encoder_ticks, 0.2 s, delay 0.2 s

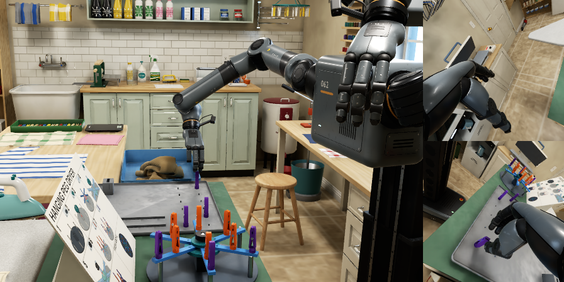R joints 20 104 -61 78 155 -70 -123, 317 -581 91, 0 0 -100, 18 98 0, 27, tips 17 25 123, 25 69 125, 6 69 125, -13 40 66. L joints 69 147 -38 144 108 -79 71, 362 398 481, -1 0 -100, -73 -69 0, 96, tips 17 13 122, 29 -106 123, 6 -107 125, -18 -107 121. Torso joints 804. Base. Camera 808 1005 605, -31 -92 -24, -95 32 2
2279,3233,1352,2937,3815,1246,652,27,17,25,123,25,69,125,6,69,125,-13,40,66,2835,3716,1617,3687,3276,1152,2861,96,17,13,122,29,-106,123,6,-107,125,-18,-107,121,804,0,0,2048

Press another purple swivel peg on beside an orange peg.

2308,3207,1307,2919,3813,1260,637,13,18,37,121,25,61,124,6,61,123,-13,40,66,2834,3714,1619,3685,3277,1150,2861,96,17,13,122,29,-106,123,6,-107,125,-18,-107,121,803,0,0,2048
